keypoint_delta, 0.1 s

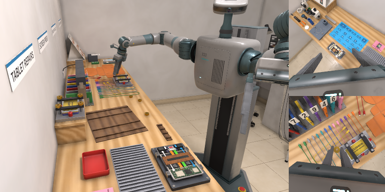R -224 485 1630, -30 94 14, 42 0 91, 27. L 294 258 395, -19 88 -44, -91 0 41, 128. Base. Camera 1361, 0 39 92, 100 -1 0

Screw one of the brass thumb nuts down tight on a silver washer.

R498512550505500514499499495 L500500500 B500500500
